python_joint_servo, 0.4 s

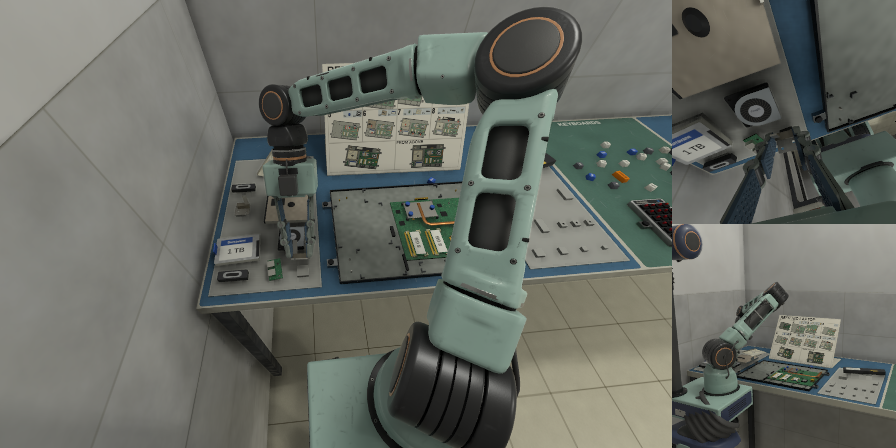R joints 30 52 74 106 -28 82 63, 329 173 900, -50 1 -87, -10 -99 5, 30. Torso joints 269. Base. Head -6 52. Camera -5 127 1398, 61 -6 -79, -10 -99 0
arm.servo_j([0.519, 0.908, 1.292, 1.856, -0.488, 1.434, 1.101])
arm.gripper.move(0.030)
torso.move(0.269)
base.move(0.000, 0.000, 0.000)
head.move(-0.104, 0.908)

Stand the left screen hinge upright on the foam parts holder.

arm.servo_j([0.590, 0.668, 1.360, 2.059, -0.528, 1.211, 1.284])
arm.gripper.move(0.022)
